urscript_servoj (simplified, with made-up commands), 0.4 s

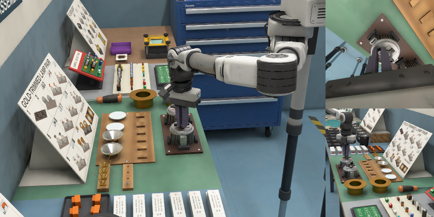R joints -69 99 93 136 85 81 59, 573 8 89, -1 -1 -100, 82 -57 0, 8. Torso joints 591. Base. Camera 766 1242 741, -10 -90 -43, -99 12 -2
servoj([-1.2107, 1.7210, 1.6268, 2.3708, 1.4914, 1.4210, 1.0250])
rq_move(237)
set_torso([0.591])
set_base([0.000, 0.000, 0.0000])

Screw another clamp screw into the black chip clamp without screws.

servoj([-1.2102, 1.6870, 1.6115, 2.3746, 1.5108, 1.4589, 2.0014])
rq_move(255)
set_base([0.000, 0.000, 0.0002])
